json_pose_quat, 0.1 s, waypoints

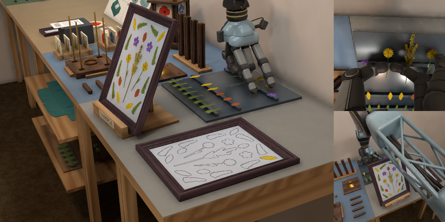R 910 165 21, 7 0 -100, 5 -100 0, 2, tips 0 -15 157, 30 119 162, 0 10 159, -30 119 162. Camera 252 -1013 560, 30 85 -44, 93 -36 -4
{"arm": {"position": [0.910, 0.165, 0.021], "rotation": [0.001, 0.999, 0.025, 0.036], "gripper": 0.002, "thumb": [0.000, -0.015, 0.157], "index": [0.030, 0.119, 0.162], "middle": [0.000, 0.010, 0.159], "ring": [-0.030, 0.119, 0.162]}}

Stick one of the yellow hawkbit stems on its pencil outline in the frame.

{"arm": {"position": [0.910, 0.165, 0.029], "gripper": 0.000, "thumb": [0.000, -0.014, 0.157], "index": [0.030, 0.118, 0.162], "middle": [0.000, 0.009, 0.159]}}
